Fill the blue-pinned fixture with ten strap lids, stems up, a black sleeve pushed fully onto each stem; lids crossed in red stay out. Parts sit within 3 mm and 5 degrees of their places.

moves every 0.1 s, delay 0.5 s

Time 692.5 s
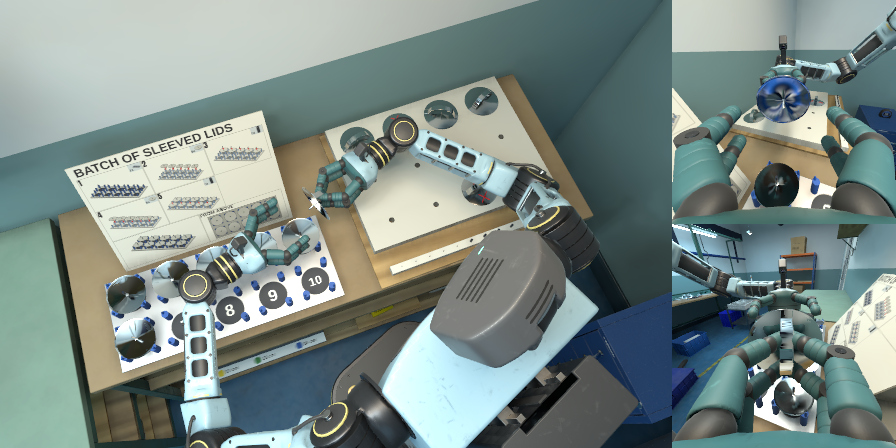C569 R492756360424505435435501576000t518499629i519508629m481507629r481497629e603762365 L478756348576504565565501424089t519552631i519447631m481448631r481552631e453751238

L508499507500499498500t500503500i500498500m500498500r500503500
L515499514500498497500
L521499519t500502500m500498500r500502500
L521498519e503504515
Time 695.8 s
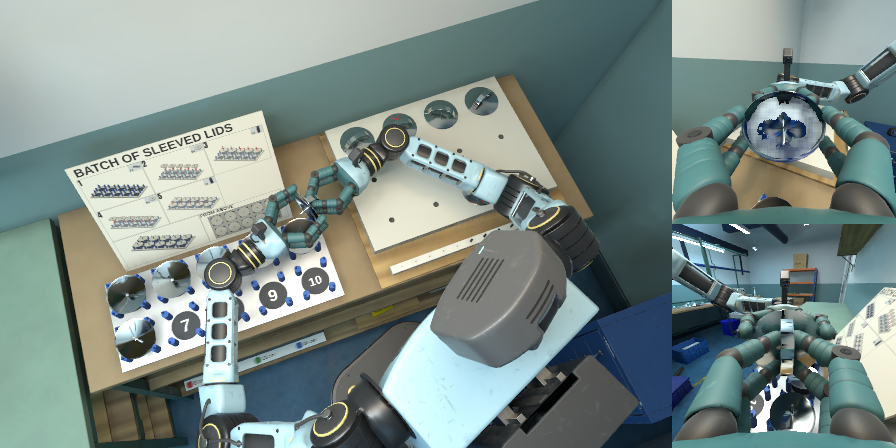C569 R490756359425500434434500575016t518486630i519518630m481517630r481486630e602763364 L486756356574499567567497426075t519545631i519454631m481453631r481547631e455753243

R506499504 L499499497
R511499508 L496500495
R517499513 L493500493
R520502520503501496500 L485502486498501505500
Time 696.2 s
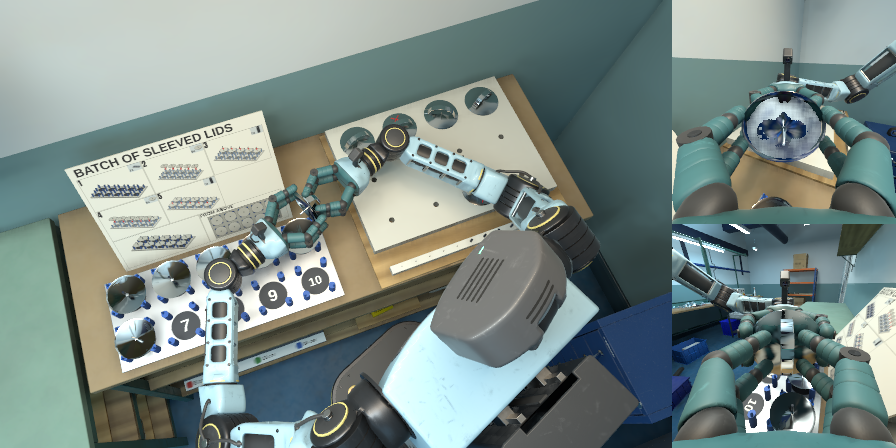C569 R490756359425500434434500575026t518479631i519521631m481521631r481479631e602763364 L486756356574499567567497426075t519545631i519454631m481453631r481547631e455753243

R519506528509501489500 L473506478493503513500
R517510534515502481500 L461509470488505521500
R515512539519503476500 L453512465484507527500
R515513541521503474500 L449513463483507529500
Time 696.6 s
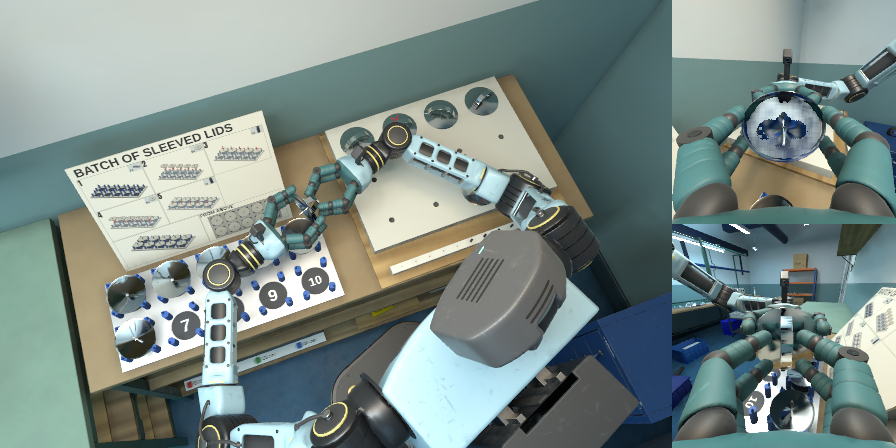C569 R493756361425500434434500575025t518479631i519521631m481521631r481479631e604762364 L485756355574498567567497426075t519545631i519454631m481453631r481547631e455753242

R515513543521504473500 L448514462482507531500e480460490
R516514543522504472500 L447514461482507531500
R516514543522504472500 L447514461481507532500
R515514543522504472500 L447514461481507532500
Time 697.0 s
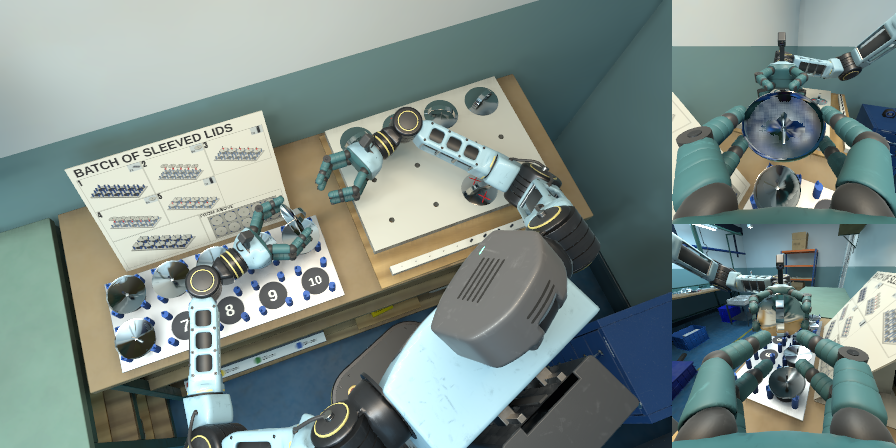C569 R498759371425521437436501577025t518479631i519521631m481521631r481479631e607755371 L475759347575519563564502423075t519545631i519454631m481453631r481547631e450745237

R515514543522504472500 L448514461481507532500
R514514543522504472500 L448514461481507532500
R514514542523504472500 L449515461481507532500
R514514542523504472500 L449515462481508532500
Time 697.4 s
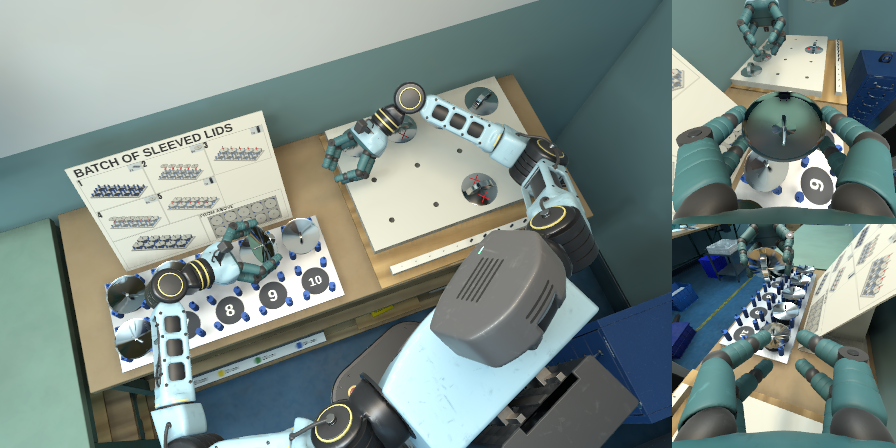C569 R503765385434555448439501579025t518479631i519521631m481521631r481479631e607745379 L458765335567554551557507418075t519545631i519454631m481453631r481547631e444734234

R514514541523504472500 L449515462481507532500
R513515541523504472500 L449515462481507532500
R513516541522504472500 L450517462481507531500
R512519535520503476500 L458521467483506527500e499494499
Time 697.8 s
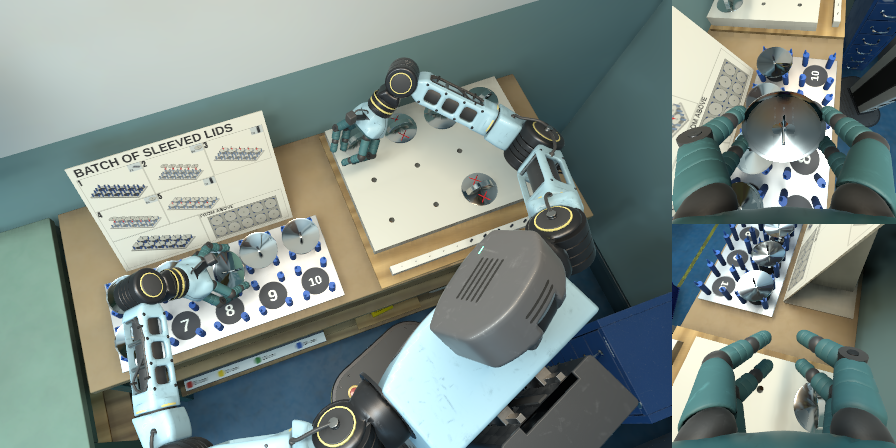C569 R508770399454582467442500582025t518479631i519521631m481521631r481479631e601738384 L441770322547582533547508412075t519545631i519454631m481453631r481547631e442727232

R509525525515502482500 L470527476488505520500
R506524514509501489500 L483526486492503513500
R503518505 L493519493
hold
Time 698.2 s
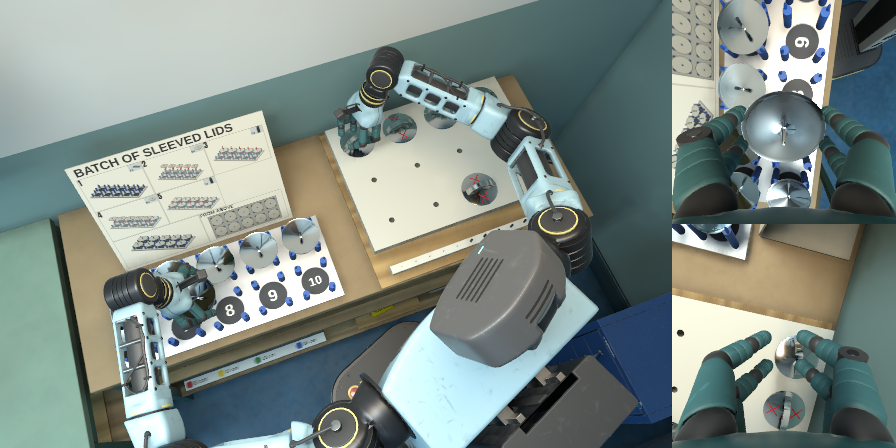C569 R512776414481598491445497584025t518479631i519521631m481521631r481479631e592732386 L424776310518598512538504408075t519545631i519454631m481453631r481547631e441724231

hold
R501501499
hold
R501501499 L501500500
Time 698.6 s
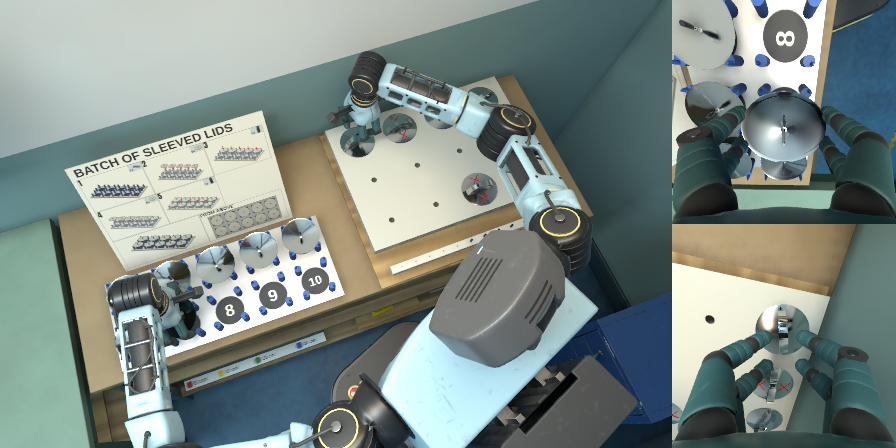C569 R515783421497600503447495584025t518480631i519521631m481521631r481479631e586732386 L415784304501600501534500406075t519545631i519454631m481453631r481547631e441724231

R501505499501499500500 L501507500
R501512499 L501515500
R500519499 L502523500
R500524499501499500500e497504498 L502526500500500500500t499491500i501513500m501515500r501486500
R500523499e496504498 L502524500
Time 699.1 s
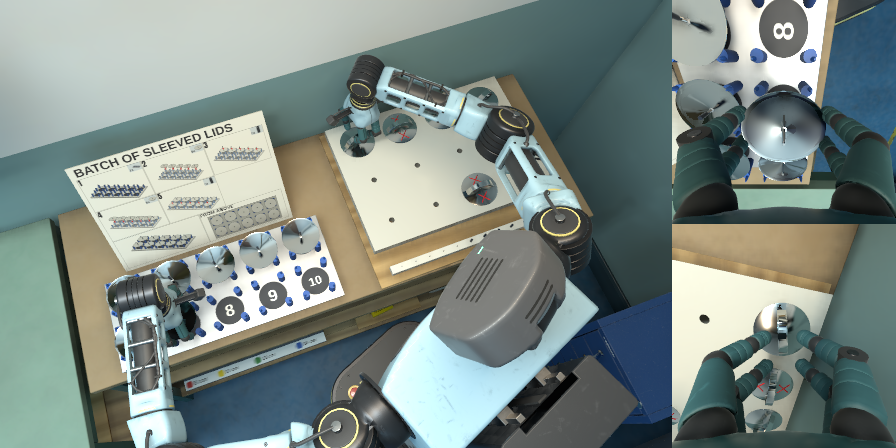C569 R515784421497600504446495584025t518480631i519521631m481521631r481479631e586732386 L415785303500600500534500406075t519545631i519454631m481453631r481547631e441724231

R501520499 L501518500i501513500m501515500r501486500
R502513499 L501510500i501513500m501515500r501486500
Li501513500m501515500r501486500
Li501513500m501515500r501486500
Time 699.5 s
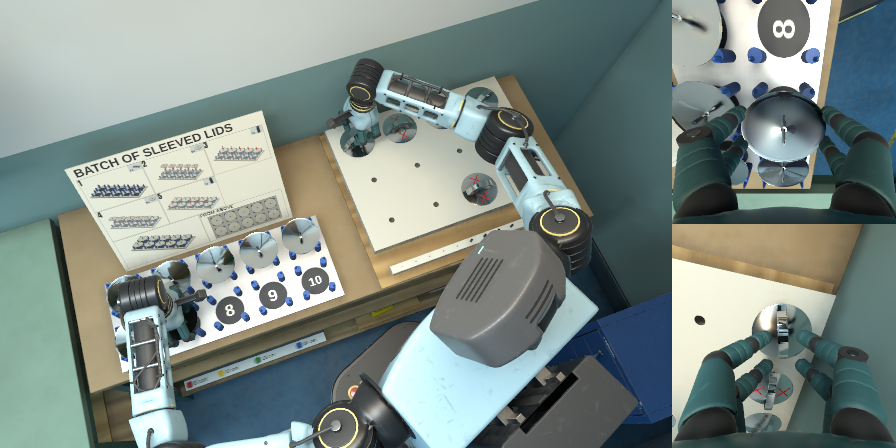C569 R515788421497600505446495584025t518480631i519521631m481521631r481479631e586734385 L415790304500600500534500406075t519545631i519454631m481453631r481547631e442726232

L501500499i501513500m501515500r501486500
Li501513500m501515500r501486500
Li501513500m501515500r501486500
Rt500505500i500495500m500495500r500505500 Lt500495500i501507500m501507500r501493500
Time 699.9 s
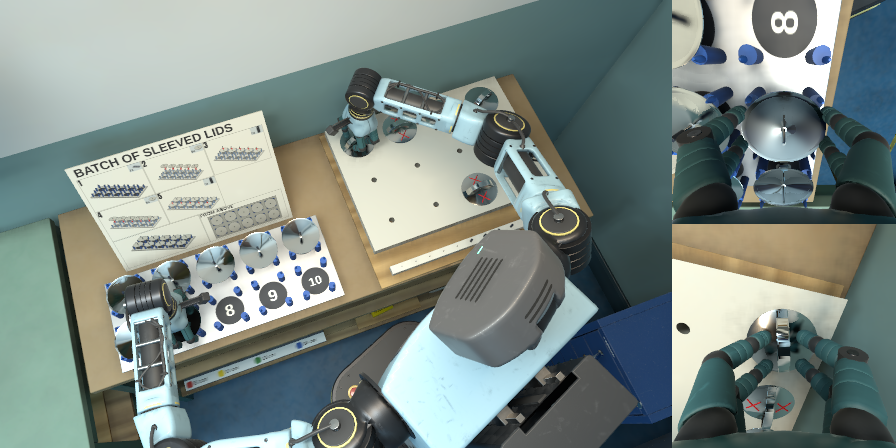C569 R515794421498600505445494583025t518480631i519521631m481521631r481479631e586735385 L415796304500600500534499406075t519545631i519454631m481453631r481547631e442728233

Lt500499500i500501500m500499500r500501500
Rt500505500m500495500 Lt500502500i500498500m500498500r500502500
Rt500505500i500495500m500495500r500505500 Lt500504500i500496500m500496500r500504500
Rt500505500i500495500m500495500r500505500 Lt500507500i500494500m500495500r500506500
Rt500505500i500495500m500495500 Lt500506500
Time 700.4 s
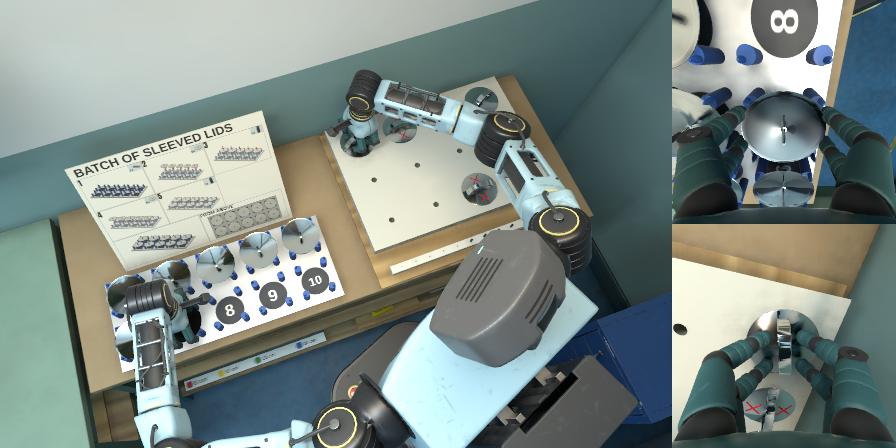C569 R515795421497600505445494583023t518480631i519520631m481520631r481480631e586735385 L415796304500600500534500406075t519545631i519454631m481453631r481547631e442728233

Rt500505500i500495500m500495500r500505500 Lt500503500i500498500m500499500r500502500
Rt500505500i500495500m500495500r500505500
Rt500505500i500495500m500495500 Lr500499500
Rt500504500i500495500m500495500r500505500
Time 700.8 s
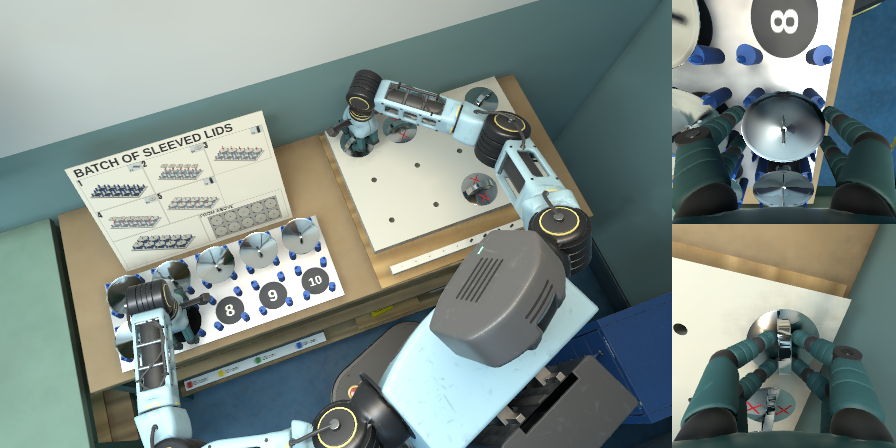C569 R515795421497600505445494583010t518487631i519514631m481514631r481486631e586735385 L415796304500600500534500406084t519550631i519450631m481449631r481550631e442728233

Rt500501500i500499500m500499500r500503500
Rt500508496i500488494m500488494r500511495
Rt501515491i500477486m500477486r500521487
Rt501520488i500470480m500470480r500528481
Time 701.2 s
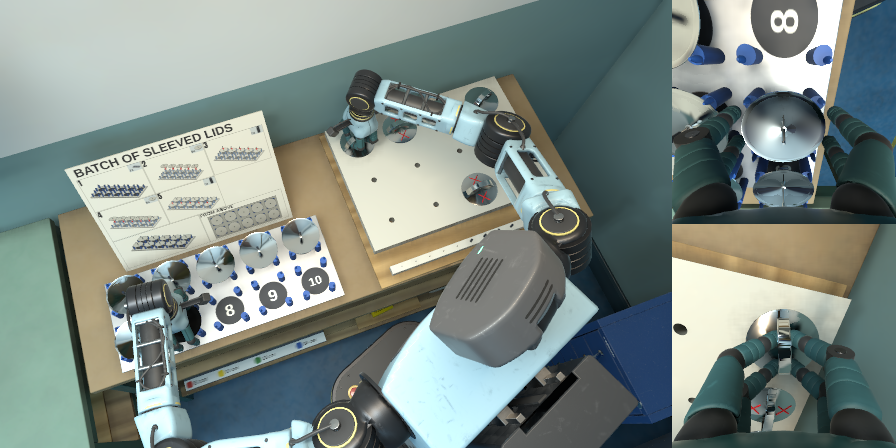C569 R515795421497600505445494583001t518492631i519510631m481509631r481491631e586735385 L415796304500600500534500406089t519553631i519448631m481447631r481553631e442728233

R501496500m500472481 L501496500
R501490500t500517490m500473482r500525483 L501491499
R501479500t500511494i500480489m500480489r500518490 L501482499
R501468499m500481489r500517490 L501473499
R499464492496499504500 L508469504502499496500
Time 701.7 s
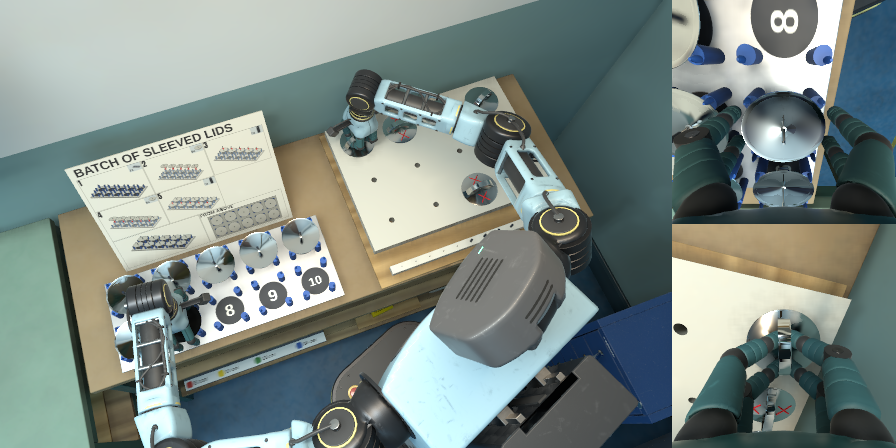C569 R515795421497600505445494583000t518496630i519507630m481506630r481495630e586735385 L415796304500600500534500406089t519553631i519448631m481447631r481552631e442728233

R494467480491498511500t500512494i500479488m500479488r500518490 L520470513507497488500
R491473468485498518500t500514493i500476485m500477486r500521487 L533473522512496480500
R489476460481497523500t500516491i500473483m500474483r500524485 L542475528515495474500
R487477456479497526500i500472482m500473482r500525484 L546475531517494471500
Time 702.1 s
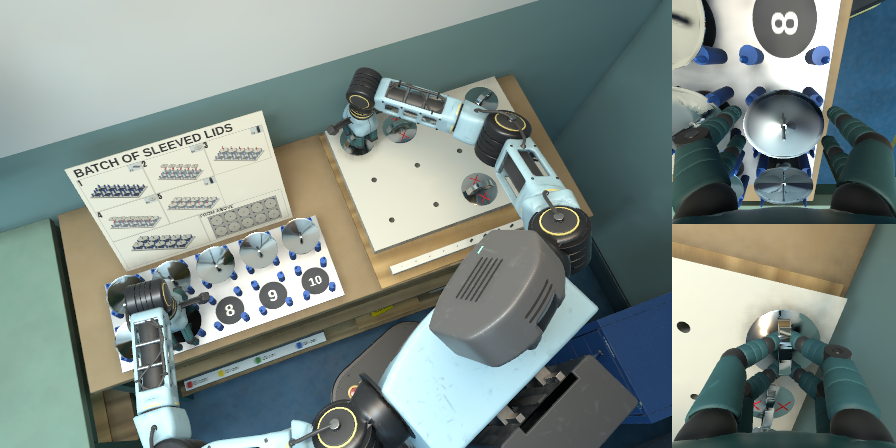C569 R515791421497600505445494583000t518496629i519506630m481505630r481495629e586733385 L415793304500600500534500406089t519553631i519448631m481447631r481552631e442726232

R487477454478497527500t500517490 L547475532517494470500e501505503
R486477453478497527500 L547475532518494469500
R486478453478497527500i500473482 L547475533518494469500
R486478453478496527500t501517490r500525483 L548475533518493469500
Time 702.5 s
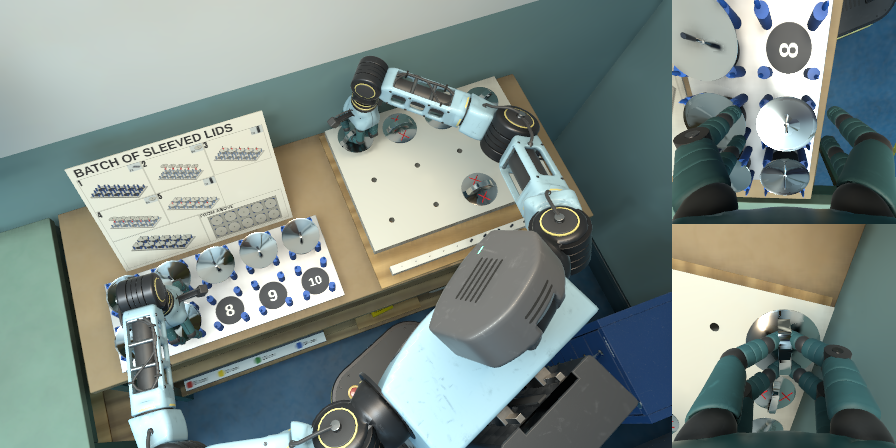C569 R512781414485599496444495583000t518496629i519506630m481505630r481495629e592733386 L422784308513599508537502407089t519553631i519448631m481447631r481552631e442726232

R485478453477496527500 L548476532518493469500
R485478453477496528500e515521486 L549476532518493469500
R485479453477497528500 L548476532518493470500
R485479453478497528500 L548476532518493470500
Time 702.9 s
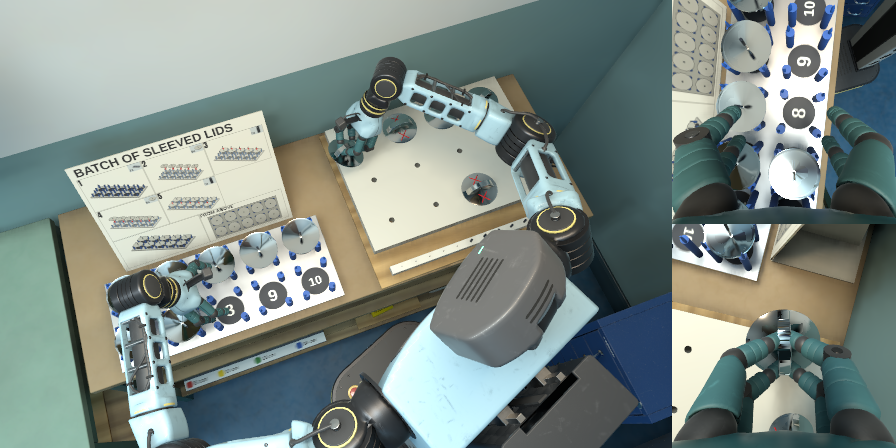C569 R507774399459587473442498582000t518496629i519506630m481505630r481496629e601738384 L437776319542587527544506411089t519553631i519448631m481447631r481552631e442727232

R485480453478497527500 L549477533518493470500e510525506
R484481454478497527500m500474483 L549479532518493469500
R482483455478497527500 L548481532518493470500
R482487461479497525500 L541485529516494472500
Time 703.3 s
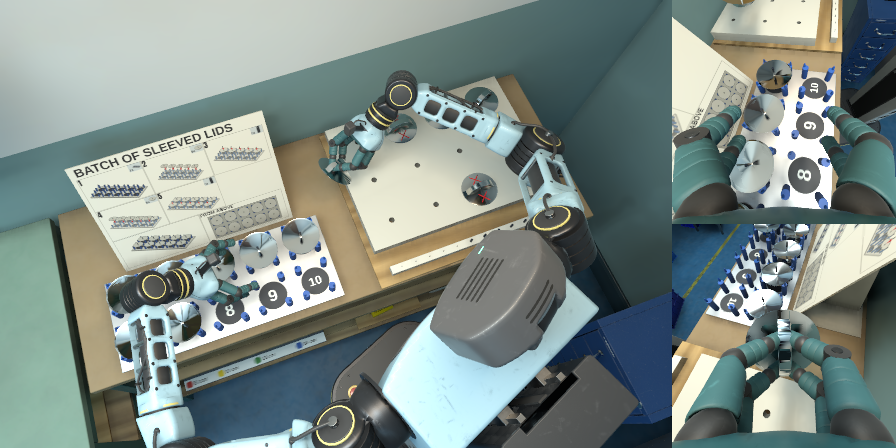C569 R502767384438563453439500579000t518497629i519506630m481505630r481496629e606744380 L453768330564563545553507415089t519553631i519448631m481447631r481552631e444733233

R483491470483498521500 L532490523514495477500
R487496480488499515500t500515492i500476485m500477486r500523486 L522495516510496483500
R492498489t500513493i500479487m500480488r500519488
Rt500511494i500481489m500482490r500517490
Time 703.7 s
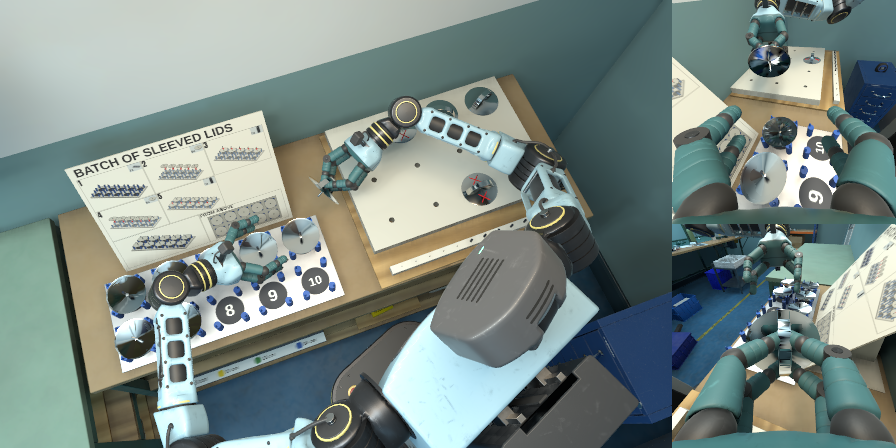C569 R496760369427530439436500577000t518497629i519506630m481505630r481496629e607754372 L468760341575530559560505420089t519553631i519448631m481448631r481552631e447741235

Rm500481489
R500500499499500501500
R501500499
L501500500
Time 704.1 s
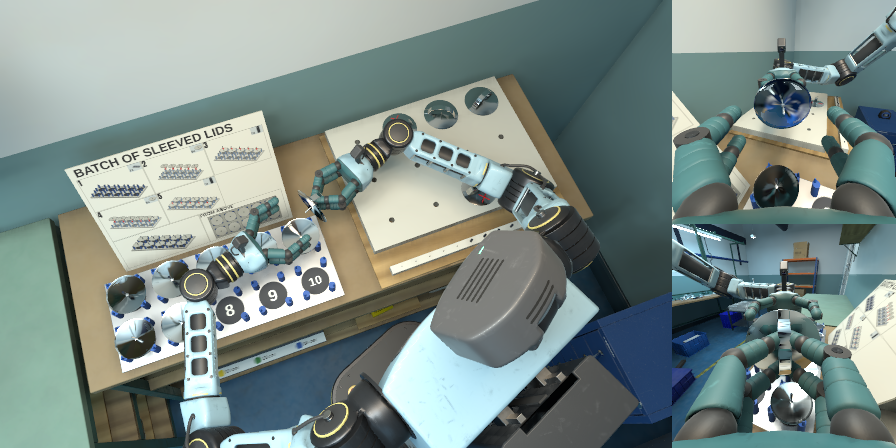C569 R491756360425503434434500575000t518497629i519506630m481505630r481496629e602762365 L478756348576503565565500424089t519553631i519448631m481448631r481552631e452750238

R501499499 L503500501500499500500t500502500i500498500m500498500r500502500
L510500505500497499500
L518500511501495498500
L523500516501495498500
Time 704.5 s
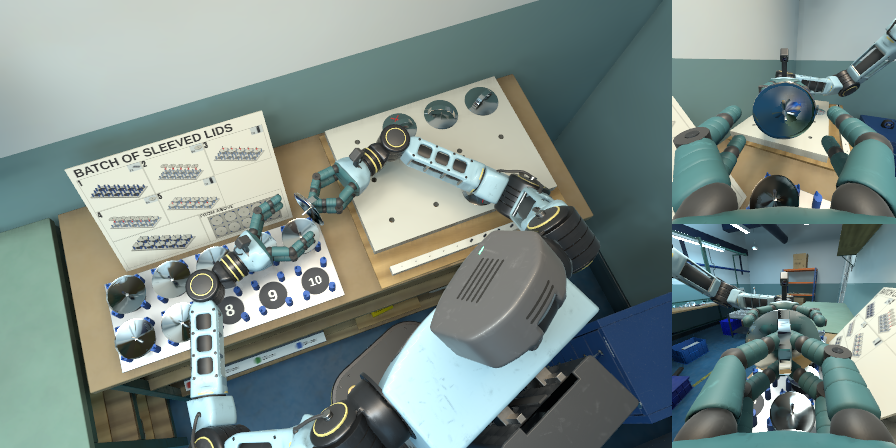C569 R490756359424500434434500576000t518496629i519506630m481505630r481495629e602763364 L479756349575500566566500425089t519553631i519448631m481448631r481552631e453750238

L524499518500496499500
L517499513
L510499507
L504500502500499500500
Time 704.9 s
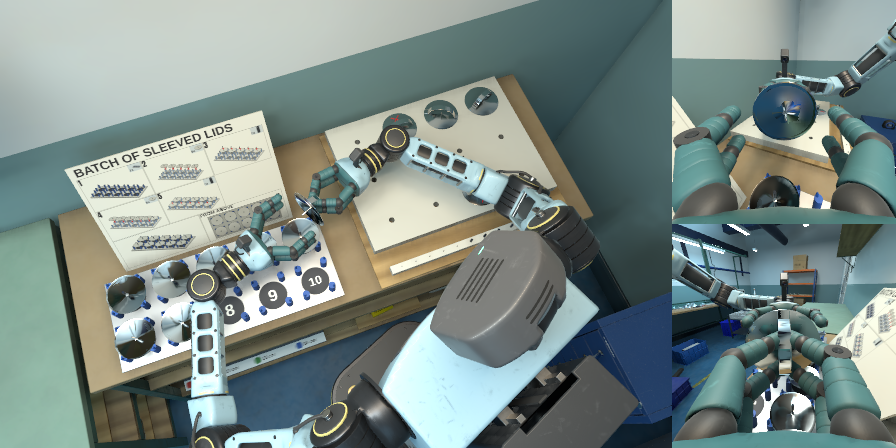C569 R490756359425500434434500575000t518496629i519506630m481505630r481495629e602763364 L480756350574500567567499426092t519554631i519446631m481446631r481554631e454751238

hold
hold
L501499499
Lt500494500i500505500m500505500r500495500
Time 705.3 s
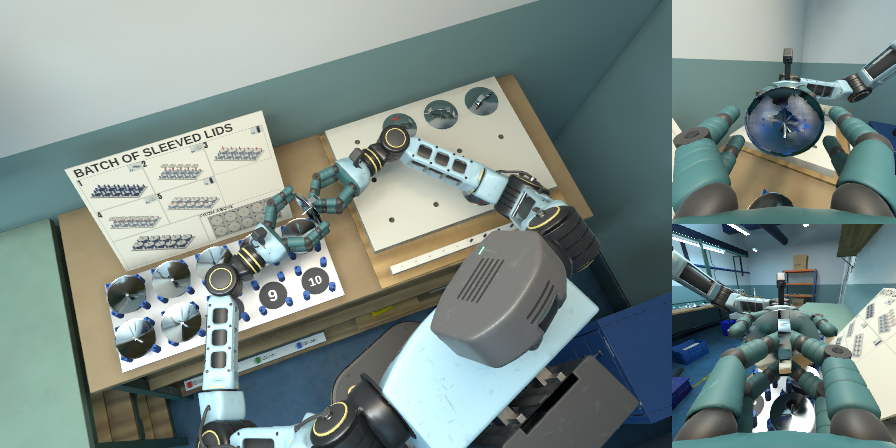C569 R490756359425500434434500575000t518496629i519506630m481505630r481495629e602763364 L486756355572499570570499428092t519554631i519446631m481446631r481554631e455754241

L500499498e498497500
L500499498t500494500i500505500m500505500r500495500e498497500
Lt500494500i500505500m500505500r500495500e498498501
Lt500494500i500505500m500505500r500495500
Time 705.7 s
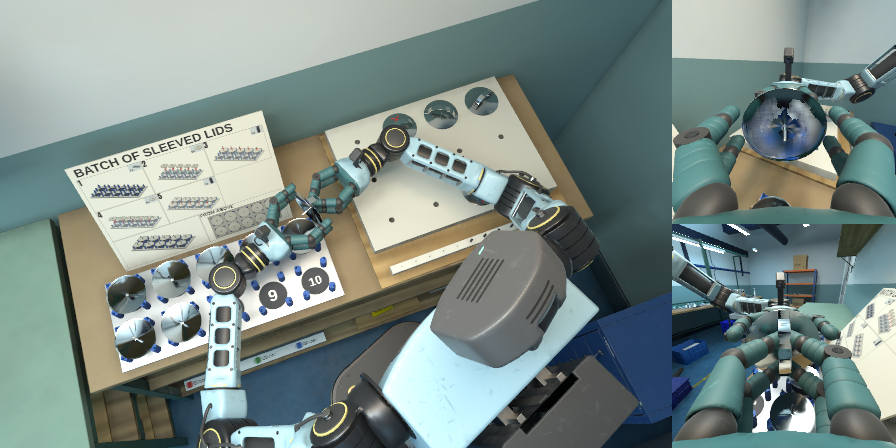C569 R490756359425500434434500575000t518496629i519506630m481505630r481495629e602763364 L487756356571498570570499429092t519554631i519446631m481446631r481554631e455754241

Lt500499500i500505500m500506500r500495500
Lt500497501i500504501m500504501
Lt500493501i500509501m500509501r500491501
Lt500489500i500514500m500514500r500486500
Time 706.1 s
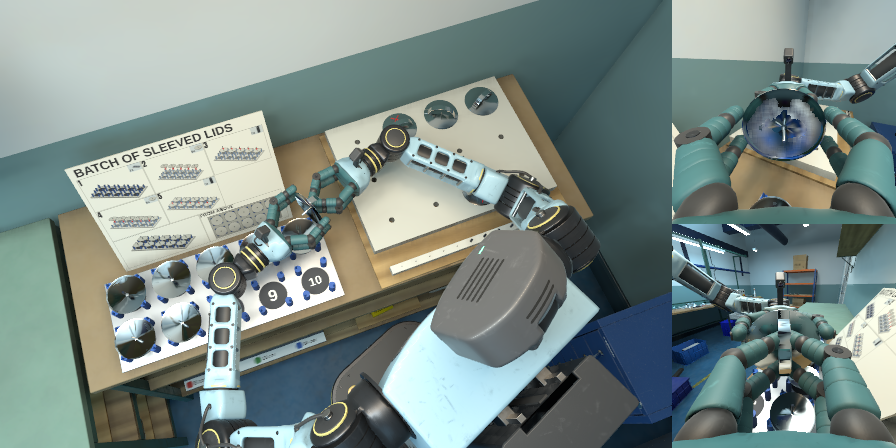C569 R490756359425500434434500575000t518496629i519506630m481505630r481495629e602762364 L487756355571499570570499429081t519548631i519451631m481451631r481549631e455753240

Lt500489500i500515500m500515500r500485500
hold
Lm500515500
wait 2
Rt501504499i500491496m500491496r500507497
Rt500497501i500502501m500502501r500497501
Rt501483502i500514501m500514501r500485502
Rt501480501m500514500r500483501
Rt501481500i500511500m500512500r500484501
Rt500495500m500506500r500493500
Rt500502500i500502500r500499500
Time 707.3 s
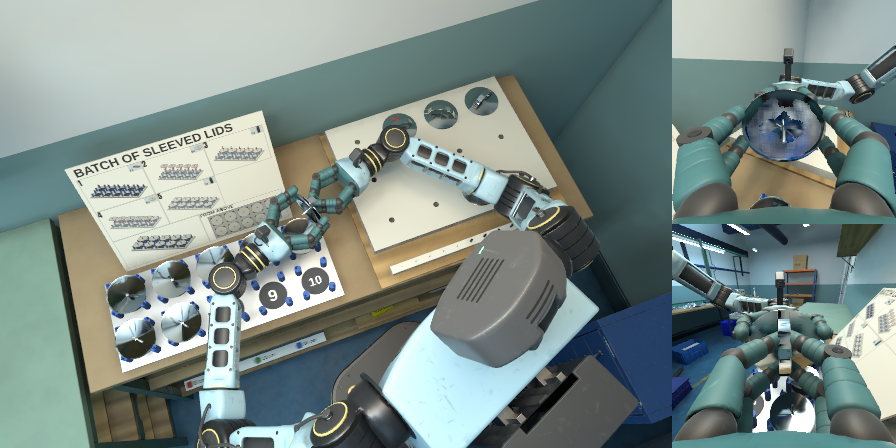C569 R490756359424500434434500576000t518496630i519507630m481506630r481495630e602763364 L487756356571499570570499429076t519546631i519453631m481453631r481546631e455753240

hold
hold
Rr500501500
R503500501 L500499498
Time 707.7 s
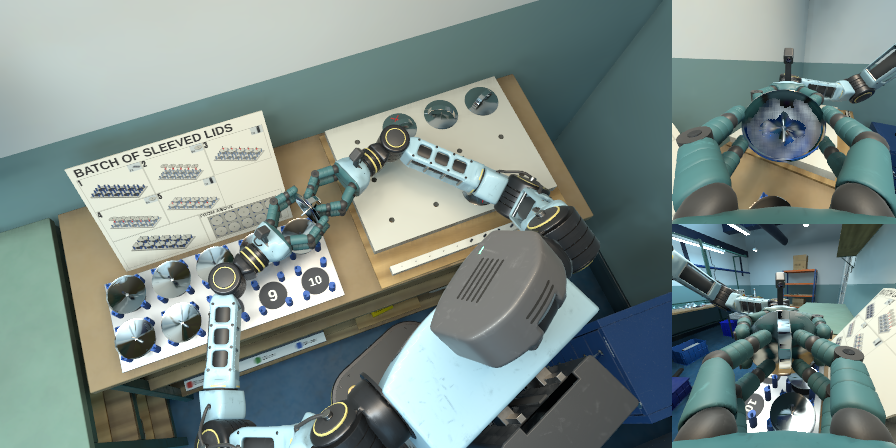C569 R490756359425500434434500575028t519475631i519520631m481519631r481479631e602763364 L487756355571499570570499429076t519545631i519453631m481453631r481546631e455753240

R506500503 L499499497
R511500508 L496499495
R517499513 L494499492
R526501522502502495500 L488502488498501504500
R535505531504506487500 L482505482493503511500
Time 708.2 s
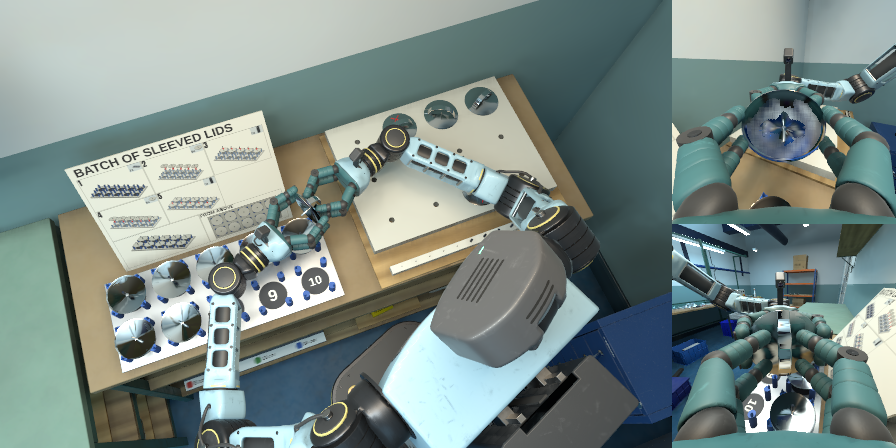C569 R490756359425500434434500575025t519479631i519521631m481520631r481479631e602763364 L487756355571499570570499429076t519545631i519453631m481453631r481546631e455753240

R543508540505511478500 L477508478489505518500
R548510546507514473500e550459520 L473510475486506524500
R550511549507515470500e549453520 L472511473484507526500
R551512550508515469500e543449518 L470512472483507527500
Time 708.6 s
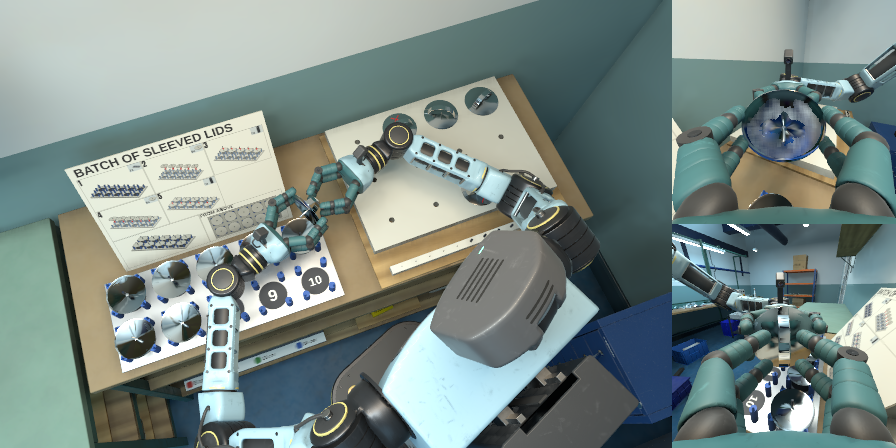C569 R494756362424500435435500576025t519479631i519521631m481521631r481479631e605762365 L485756354571499570570499429076t519545631i519453631m481453631r481546631e454752239

R551512551508516469500 L469513472483507528500
R551512551508516469500 L469513472483507528500
R551512551508516468500 L469512472483507528500
R551512551508516468500 L470512472482507528500
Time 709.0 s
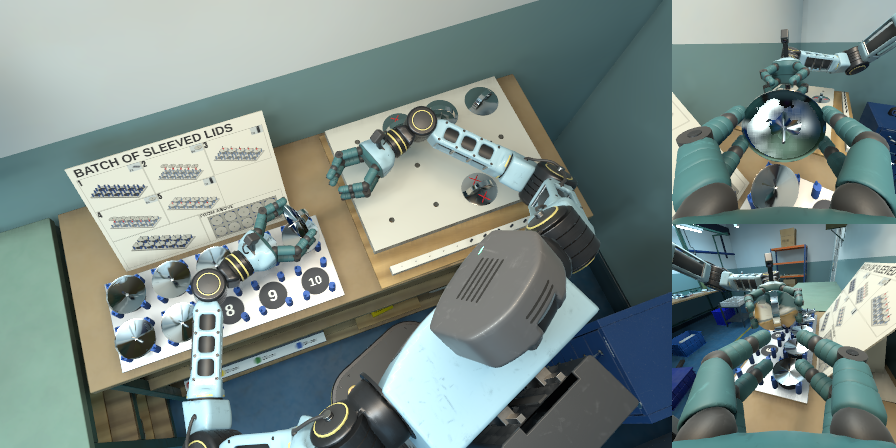C569 R507760375420521444445509583025t519479631i519521631m481521631r481479631e621751370 L478759347573520566566503425076t519545631i519453631m481453631r481546631e448743235

R551512552508516468500 L470513472482507528500
R551513552508516468500 L470513472482507528500
R551513552509516468500 L470513472482507528500
R550513551509516468500 L471513472482507528500e495485506
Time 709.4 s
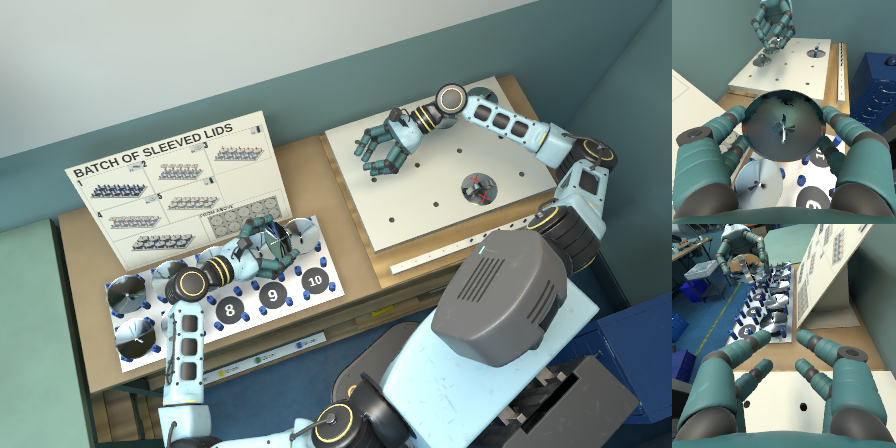C569 R523765392424552461465517592025t519479631i519521631m481521631r481479631e631735374 L468765338566552554559508419076t519545631i519453631m481453631r481546631e444733233

R550513551509516468500 L471513473483507528500e495485507
R549514551508516467500 L471514473483507528500e496488507
R549515551508517467500 L471515473483507528500
R548515551509517467500 L472516473483507528500
